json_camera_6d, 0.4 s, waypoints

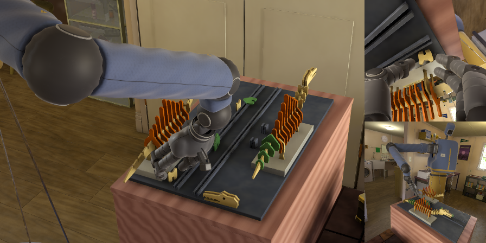R -24 117 1465, -36 52 78, -88 10 -47, 39, tips 0 -32 176, 15 30 178, -15 30 178. Base. Camera 927, -5 -85 -53
{"arm": {"position": [-0.024, 0.117, 1.465], "rotation": [0.323, 0.848, -0.421, -0.877, 0.100, -0.470], "gripper": 0.039, "thumb": [0.000, -0.032, 0.176], "index": [0.015, 0.030, 0.178], "middle": [-0.015, 0.030, 0.178]}, "base": [0.000, 0.000, 0.000]}

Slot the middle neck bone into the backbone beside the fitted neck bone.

{"arm": {"position": [-0.023, 0.120, 1.466], "rotation": [0.322, 0.847, -0.422, -0.878, 0.101, -0.468], "gripper": 0.034, "thumb": [0.000, -0.028, 0.176], "index": [0.015, 0.026, 0.178], "middle": [-0.015, 0.026, 0.178]}, "base": [0.000, 0.000, 0.000]}
